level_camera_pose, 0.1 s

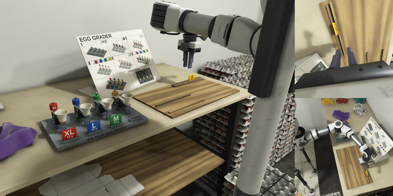R 206 309 1157, -1 100 1, 62 1 -78, 21. Base. Camera 423, 0 39 92, 100 -1 0
R551577539499600501562501422021 B500500500

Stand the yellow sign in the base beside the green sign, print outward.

R557579548499600501563502422021
